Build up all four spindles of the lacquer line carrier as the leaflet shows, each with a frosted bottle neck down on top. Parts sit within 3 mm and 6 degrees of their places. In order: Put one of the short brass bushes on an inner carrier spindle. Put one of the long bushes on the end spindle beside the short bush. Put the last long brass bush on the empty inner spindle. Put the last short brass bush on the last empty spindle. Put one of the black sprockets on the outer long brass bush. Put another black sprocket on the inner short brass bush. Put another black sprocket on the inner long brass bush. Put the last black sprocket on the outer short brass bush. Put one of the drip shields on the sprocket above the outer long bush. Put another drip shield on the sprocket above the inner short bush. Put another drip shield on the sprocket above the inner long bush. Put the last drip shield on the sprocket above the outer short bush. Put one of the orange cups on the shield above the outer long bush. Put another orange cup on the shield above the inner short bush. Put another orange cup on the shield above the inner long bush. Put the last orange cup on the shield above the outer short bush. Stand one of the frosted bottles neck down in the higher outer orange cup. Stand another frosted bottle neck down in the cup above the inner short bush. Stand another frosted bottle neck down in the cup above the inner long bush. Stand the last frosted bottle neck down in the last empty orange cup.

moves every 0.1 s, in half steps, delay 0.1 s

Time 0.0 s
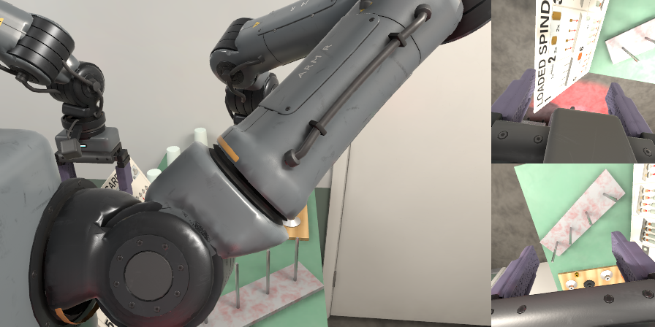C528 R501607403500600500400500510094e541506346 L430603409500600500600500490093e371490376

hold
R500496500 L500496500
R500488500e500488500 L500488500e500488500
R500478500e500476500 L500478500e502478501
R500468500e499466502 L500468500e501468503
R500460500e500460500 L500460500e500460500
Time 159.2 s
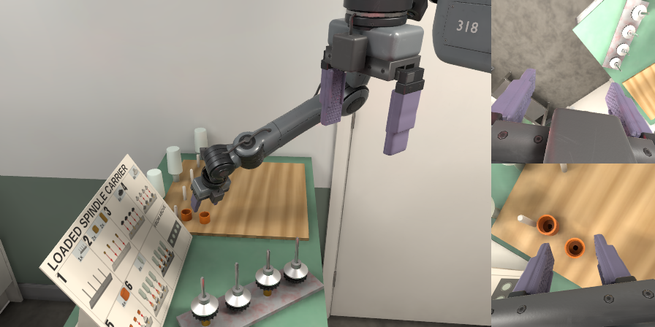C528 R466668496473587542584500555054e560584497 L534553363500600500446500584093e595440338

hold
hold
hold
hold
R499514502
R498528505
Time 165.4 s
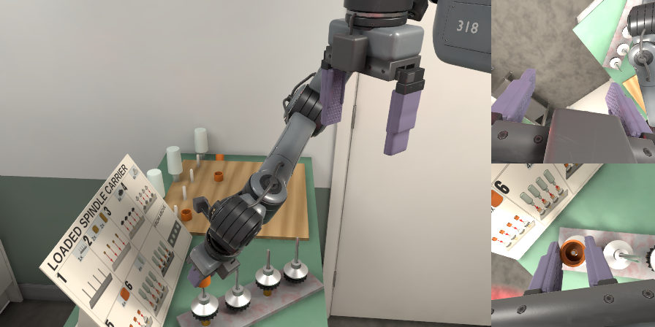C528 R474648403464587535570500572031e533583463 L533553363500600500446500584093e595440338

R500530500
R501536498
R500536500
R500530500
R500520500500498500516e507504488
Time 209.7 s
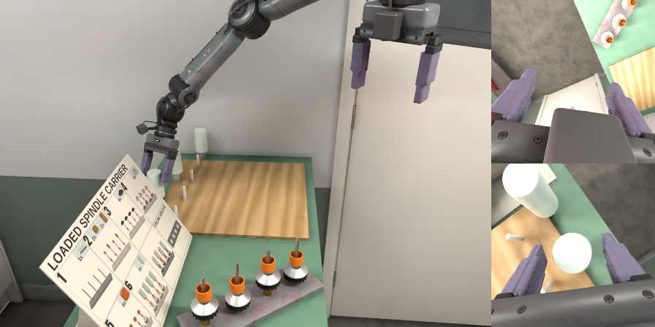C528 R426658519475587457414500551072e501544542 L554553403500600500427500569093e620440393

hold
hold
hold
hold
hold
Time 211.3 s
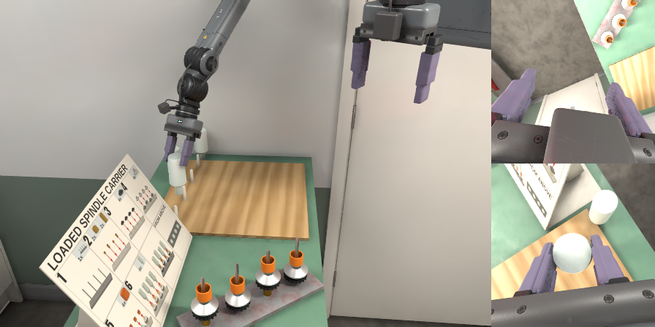C528 R452634496476587456412499547045e504517562 L554553403500600500427500569093e620440393

R557476411499494497500
R547476405499494497500
R534476399500494500500
R523478399500492500500
R519480397500492500500
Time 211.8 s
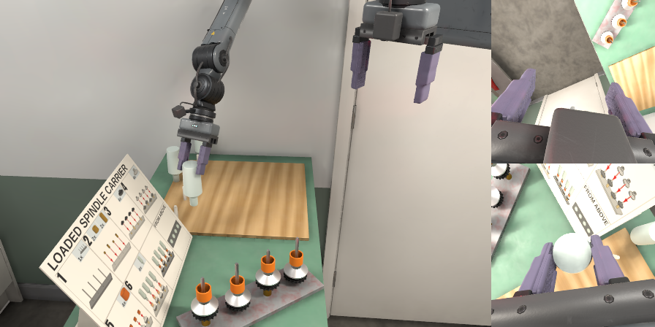C528 R462629473479587455409500542045e501520557 L554553403500600500427500569093e620440393

R518480396500494500500
R518480394498496499500
R518480396498496499500e474528440
R518480396500494500500
R516478395
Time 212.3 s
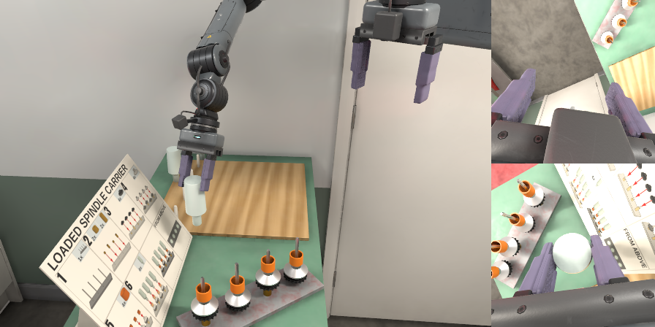C528 R467623444482587453407500537045e495529542 L554553403500600500427500569093e620440393

R518480396500496500500
R518480396500494500500
R516480395500494500500
R516480395500496500500
R517482403500496500500
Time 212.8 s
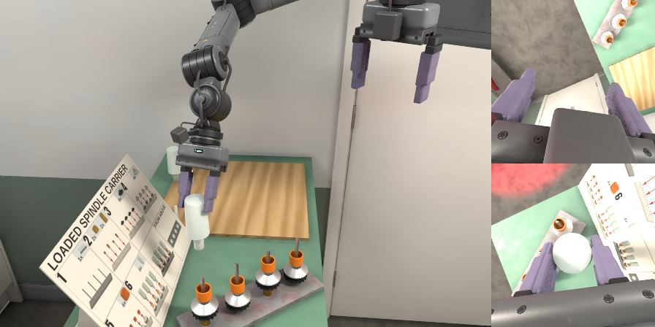C528 R472618415484587453405500532045e491536519 L554553403500600500427500569093e620440393

R517488413499494502500
R511508441
R506524468
R503520488
hold
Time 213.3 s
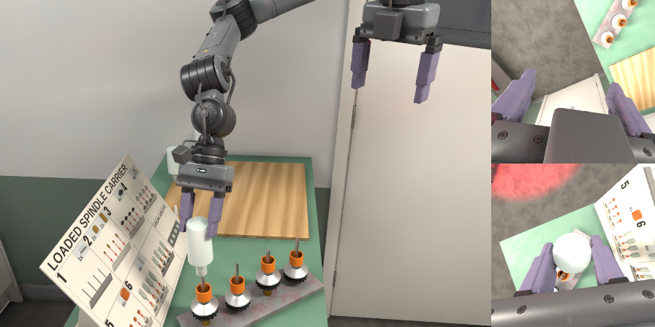C528 R475620401485587452405500530045e491540506 L554553403500600500427500569093e620440393

hold
hold
R500500500
R497504501
R497510501
R497510501
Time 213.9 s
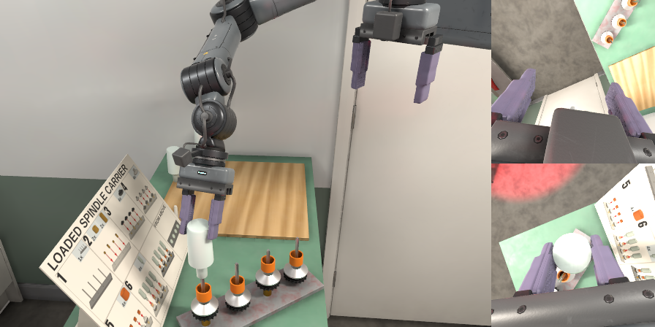C528 R475621401485587452405500530045e491540506 L554553403500600500427500569093e620440393

R499510502
R499510502
R500510500
R498510499
R498510499
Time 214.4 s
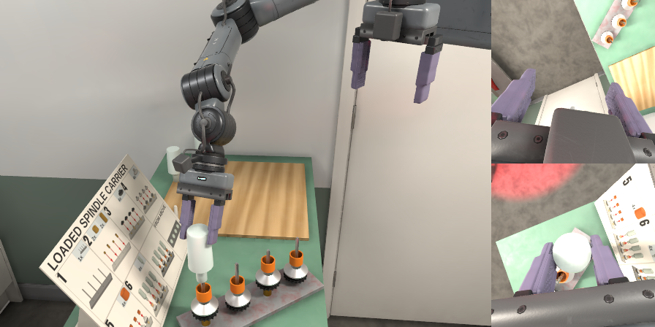C528 R474624401485587452405500530045e492541506 L554553403500600500427500569093e620440393

R500510500
R502510501
R502512501
R500512500
R498510499
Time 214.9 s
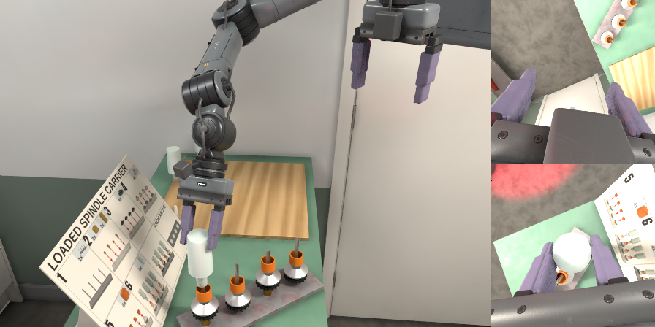C528 R474627401485587452405500530045e493543505 L554553403500600500427500569093e620440393

R498510499
R500510500
R502510501
R500510500
R500512500
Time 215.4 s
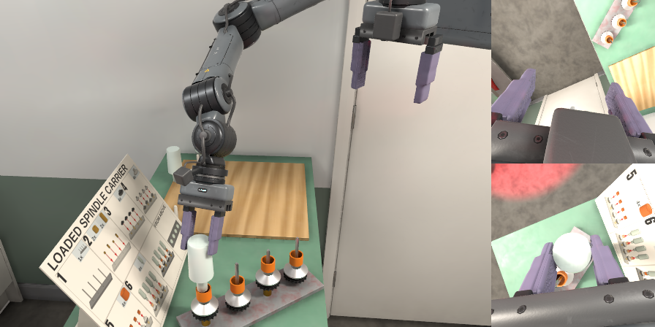C528 R474630401485587452405500530045e493544504 L554553403500600500427500569093e620440393

R500512500
R500510500
R500510500
R500508500
hold
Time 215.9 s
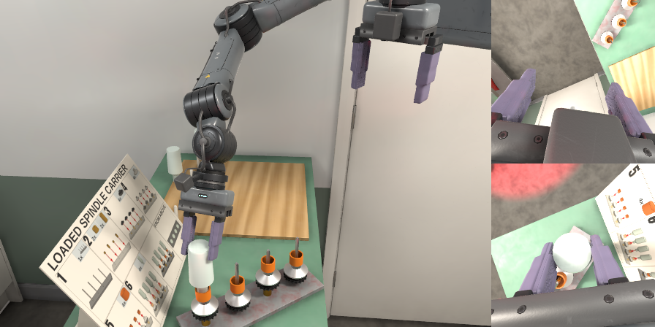C528 R474634401485587452405500530045e494545504 L554553403500600500427500569093e620440393

hold
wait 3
R498500499
hold
hold
hold
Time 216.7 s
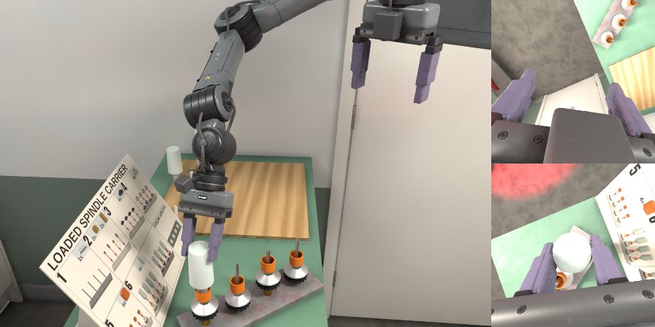C528 R474634401485587452405500530045e494545504 L554553403500600500427500569093e620440393

R498500499500500500518
hold
hold
hold
hold
R502500501
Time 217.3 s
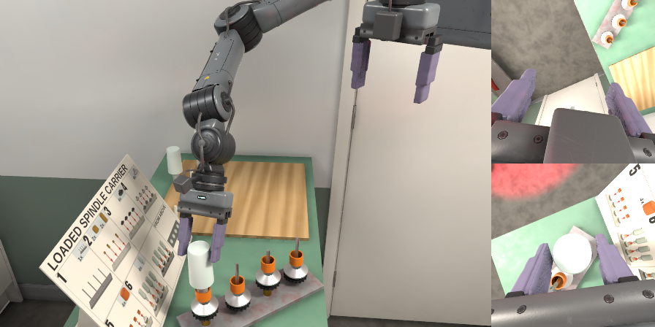C528 R474634401485587452405500530063e494545503 L554553403500600500427500569093e620440393

hold
hold
hold
R504480511
R508458526500500500505
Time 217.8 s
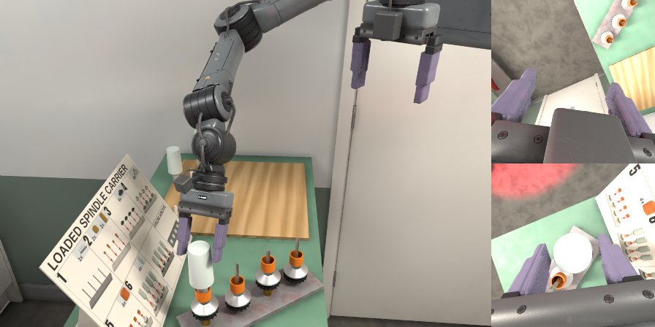C528 R475630402485587452405500530063e493545505 L554553403500600500427500569093e620440393

R508448547
R509450568500500500509
R501466586
R492486597498500499500
R484500600496500500500
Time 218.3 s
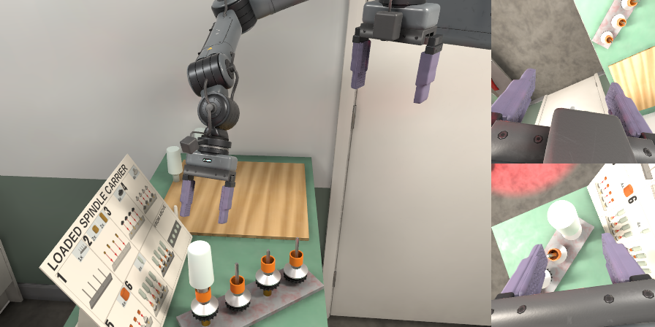C528 R475621421485586452405500530072e492536526 L554553403500600500427500569093e620440393

R478508600495502502500
R476510599
R477510601496500500500
R475510601495500502500
R475512601495502502500
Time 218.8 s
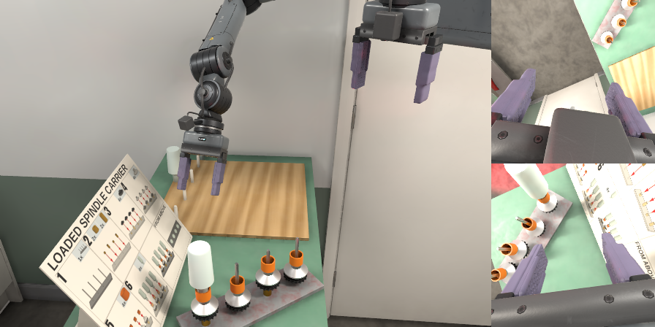C528 R469624449483584448405500531072e497527548 L554553403500600500427500569093e620440393

R476510599495502502500
R475510601495502502500
R473512600495502502500
R470512596493502501500
R466514592493502501500
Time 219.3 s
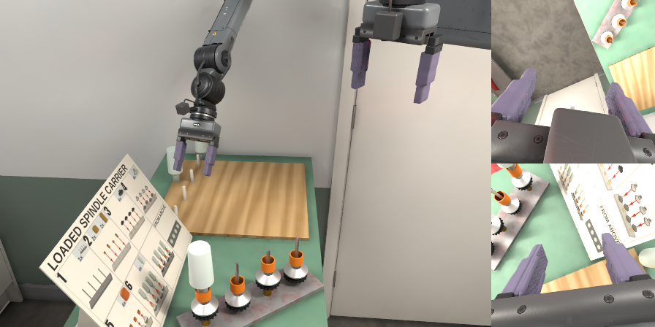C528 R461627476480581444406500533072e504517561 L554553403500600500427500569093e620440393

R457518588495500502500
R447522579
R442524573
R436526561
R431528552
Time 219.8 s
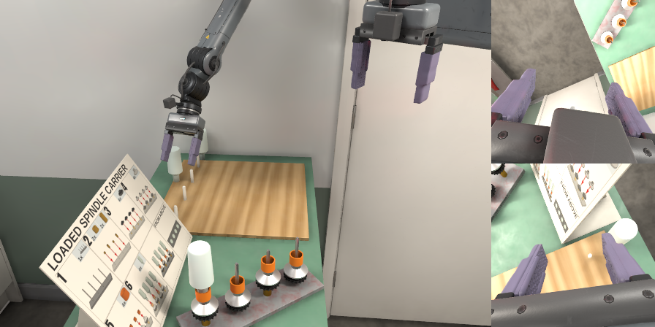C528 R447633498480579442406500533072e504519561 L554553403500600500427500569093e620440393

R427530542
R428530534
R439524523e486542463
R456518515e487530466
R475508507
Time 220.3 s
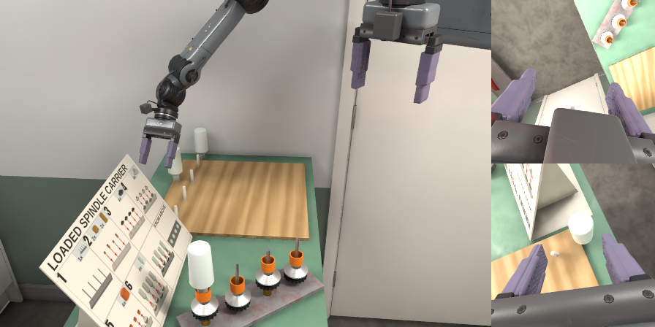C528 R429640506480579442406500533072e500530552 L554552403500600500427500569093e620440393

hold
hold
hold
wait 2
R499502502
hold
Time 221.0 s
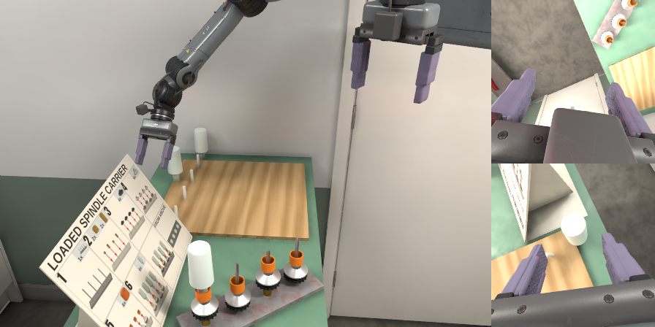C528 R428640506480579442406500533072e500531551 L554553403500600500427500569093e620440393

hold
hold
R495518487
R490536474
R490546463
R489546467
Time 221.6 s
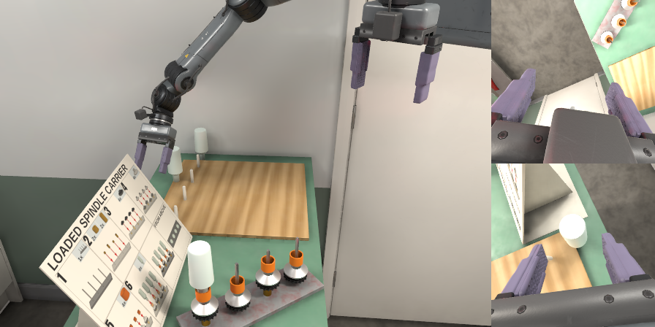C528 R427647501480579442406500533072e499538545 L554553403500600500427500569093e620440393

R487546466
R489544467
R491538472
R493528482
R495514491
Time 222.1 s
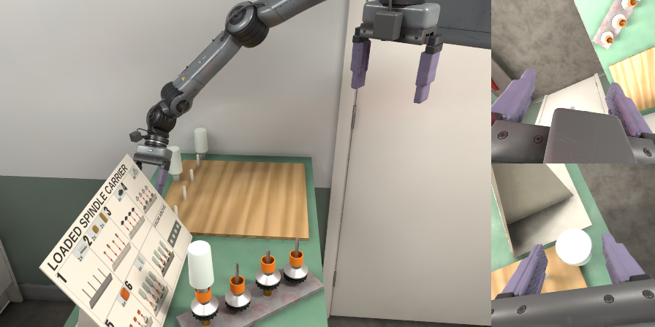C528 R424657493480579442406500533072e500551530 L554553403500600500427500569093e620440393

hold
hold
R500500500500502500462
hold
hold
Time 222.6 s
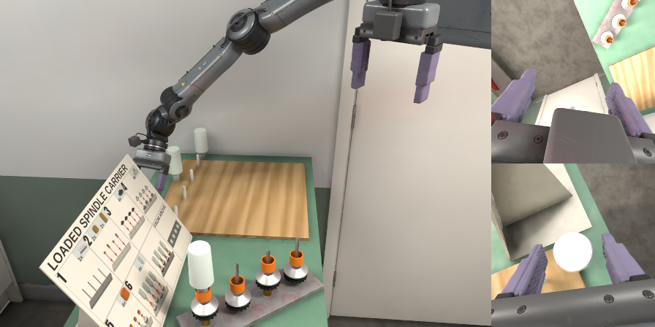C528 R424658493479579442406500534072e500551529 L554553403500600500427500569093e620440393

hold
hold
hold
hold
hold
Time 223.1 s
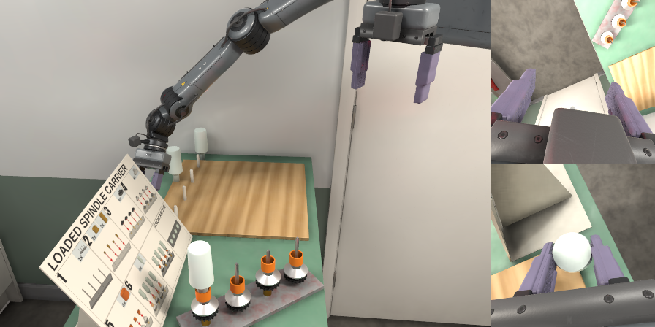C528 R424658493479579442406500534045e500551529 L554553403500600500427500569093e620440393

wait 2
R499478506
R500452511
R505426518
R517412516
R540418513
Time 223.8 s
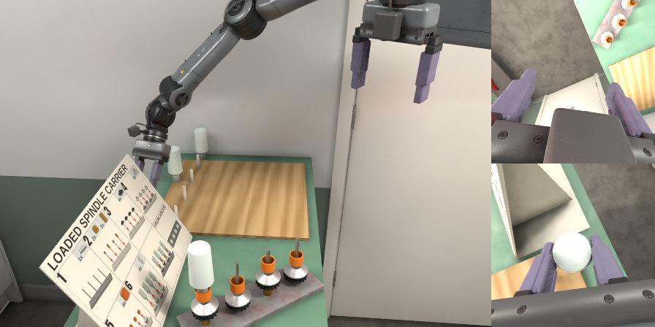C528 R426644496479579443406500534045e498535545 L554553403500600500427500569093e620440393

R566434503498502499500
R588460493498504499500
R598478486498506499500
R598488476
R594488465498504499500
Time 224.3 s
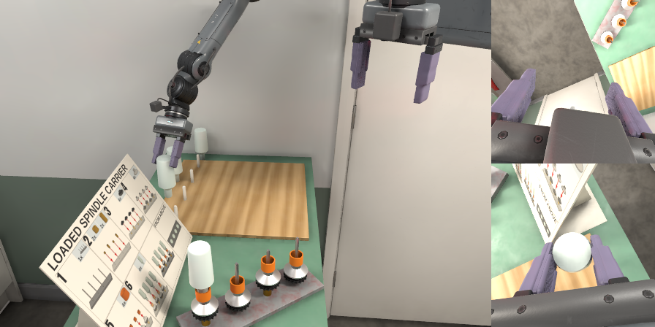C528 R449633494477579443407500538045e504518561 L554553403500600500427500569093e620440393

R585486450498504499500
R574484437500506500500
R559480421500506500500
R546480411500508500500
R538478405498506499500
